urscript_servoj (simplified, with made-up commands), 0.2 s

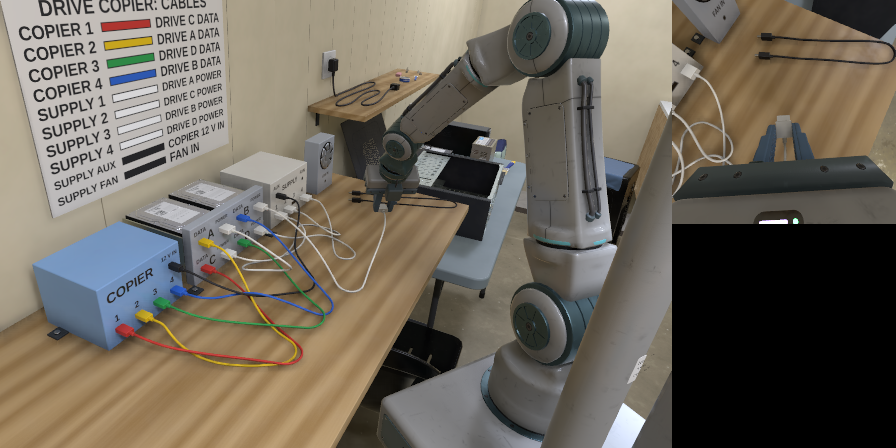R joints 7 16 8 119 -34 22 51, 569 -41 69, 44 -18 -88, -37 -93 1, 22. Torso joints 580. Base. Camera -248 565 548, 76 -45 -47, -48 -88 6
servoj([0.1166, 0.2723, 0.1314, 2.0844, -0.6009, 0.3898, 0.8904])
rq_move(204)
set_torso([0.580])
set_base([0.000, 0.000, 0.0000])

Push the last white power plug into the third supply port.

servoj([0.2167, 0.3072, 0.2537, 2.0317, -0.5029, 0.3757, 0.6471])
rq_move(255)
set_base([0.000, 0.000, 0.0001])
